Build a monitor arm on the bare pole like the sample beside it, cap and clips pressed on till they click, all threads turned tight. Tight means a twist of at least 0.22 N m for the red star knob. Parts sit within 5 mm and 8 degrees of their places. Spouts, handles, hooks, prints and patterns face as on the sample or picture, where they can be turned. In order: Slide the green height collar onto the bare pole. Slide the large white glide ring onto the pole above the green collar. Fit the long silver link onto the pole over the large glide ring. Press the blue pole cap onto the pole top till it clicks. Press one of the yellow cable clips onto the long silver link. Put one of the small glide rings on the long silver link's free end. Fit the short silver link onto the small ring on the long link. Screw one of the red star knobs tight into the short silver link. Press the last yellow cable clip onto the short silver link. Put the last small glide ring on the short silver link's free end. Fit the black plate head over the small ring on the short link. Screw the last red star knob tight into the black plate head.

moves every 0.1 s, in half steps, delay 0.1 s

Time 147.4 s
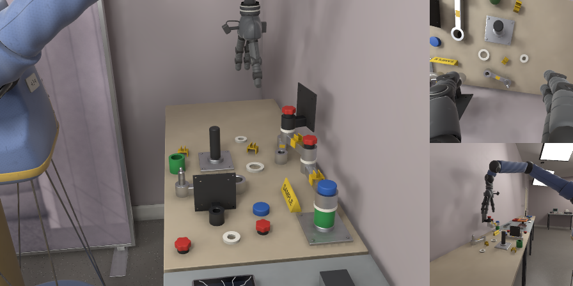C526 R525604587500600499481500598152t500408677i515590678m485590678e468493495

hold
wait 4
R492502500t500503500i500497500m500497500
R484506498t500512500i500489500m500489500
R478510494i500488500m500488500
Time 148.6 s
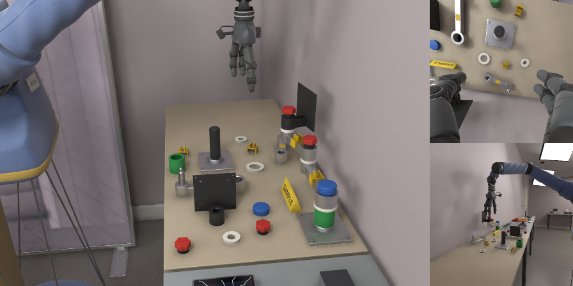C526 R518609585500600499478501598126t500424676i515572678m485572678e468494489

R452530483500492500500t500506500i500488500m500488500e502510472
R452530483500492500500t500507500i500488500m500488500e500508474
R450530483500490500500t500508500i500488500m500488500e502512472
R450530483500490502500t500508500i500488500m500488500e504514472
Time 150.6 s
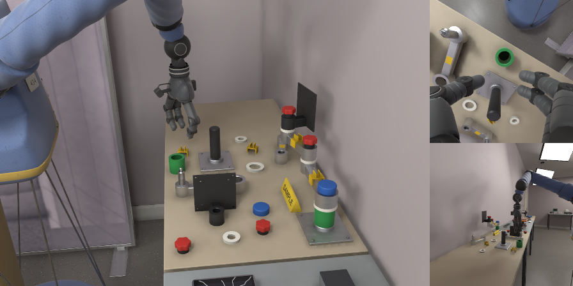C526 R470645565500600500447500585060t500458668i515540669m485540669e472507470

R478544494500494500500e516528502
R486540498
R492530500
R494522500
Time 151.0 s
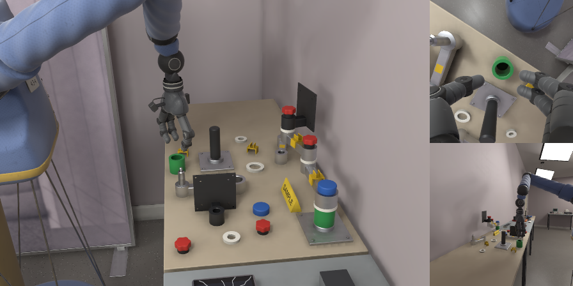C526 R466654564500600500444500583060t500458668i515540669m485540669e476512472

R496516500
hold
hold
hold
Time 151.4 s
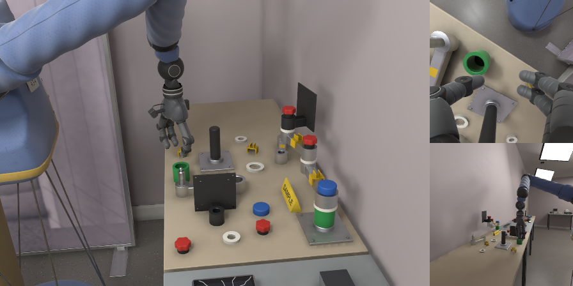C526 R466658564500600500444500583060t500458668i515540669m485540669e477514472

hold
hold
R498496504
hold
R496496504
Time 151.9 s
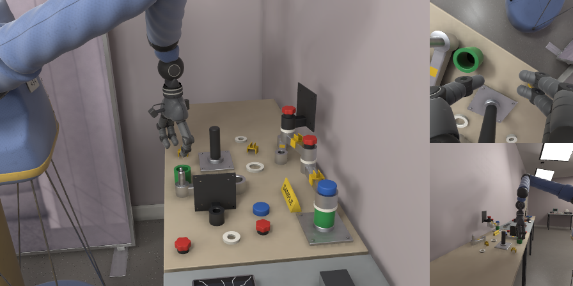C526 R466657564500600500444500583060t500458668i515540669m485540669e477514472

hold
hold
R498482500
R498466496500498500500
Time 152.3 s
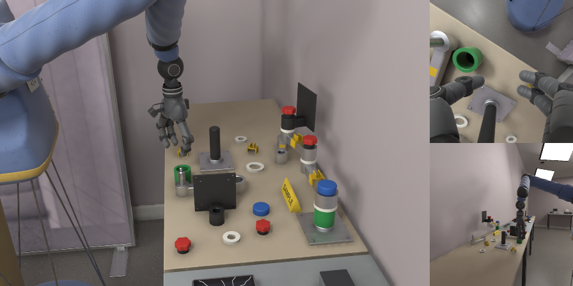C526 R466656564500600500444500583060t500458668i515540669m485540669e476513472

R502456484500488500500e476474468
R506460470500474500500e471472456
R511470458500456500500
R511484448500442500500
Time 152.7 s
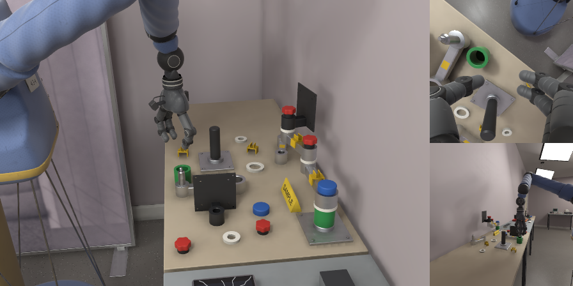C526 R467649558500600501430500572060t500458668i515540669m485540669e471508464

R513496444498436500500
R511506446498436500500e489528438
R509524458498440498500e507556444
R506540468500448498500e513556460
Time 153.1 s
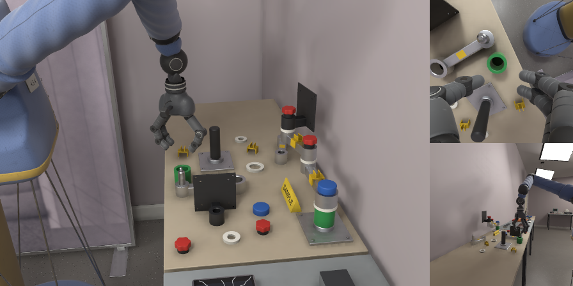C526 R470650547500600500406500533060t500458668i515540669m485540669e468513451

R504542484500468500500
R500532496
R496516502
R496504502
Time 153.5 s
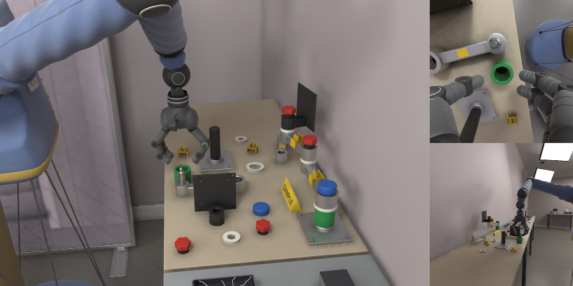C526 R471658545499600500402499520060t500458668i515540669m485540669e471519450

hold
hold
R500514500
R500532500
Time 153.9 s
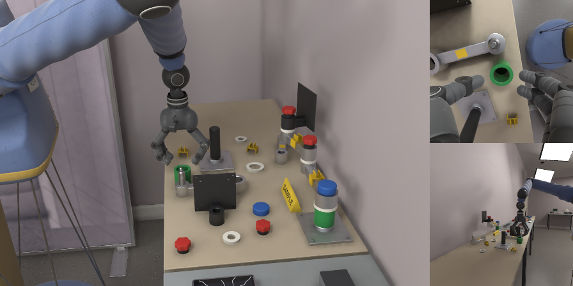C526 R471658545500600500402499520060t500458668i515540669m485540669e471519450

R500548502
R498554502t500502498i500496494m500496494e526572492
R498546502t500512491i500488491m500488491e522570488
R498532500500500498500i500488492m500488492e514548492
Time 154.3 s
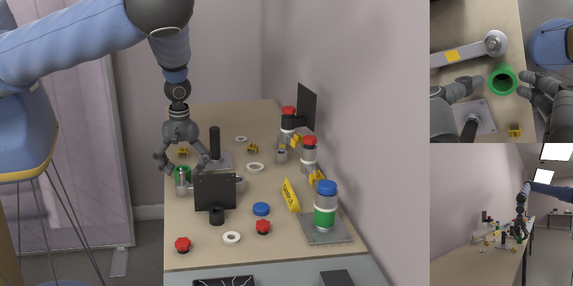C526 R471670545499600500402499520051t500462665i515535664m485535664e476531450

R498514500e506522498
Rt500504500i500501500m500501500e500508496
Rt500507503i500495499m500494499
R498498502t500518498i500488496m500488496
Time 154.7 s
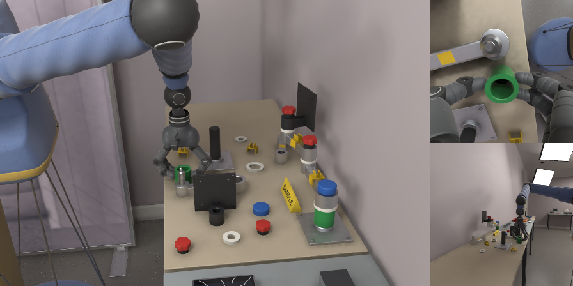C526 R471672545500600500402500520043t500467662i515532661m485532661e477533450

Rt500520495i500484494m500484494
Rt500520492i500480491m500480491
Rt500521486i500478492m500478492
Rt500518487i500480493m500480493
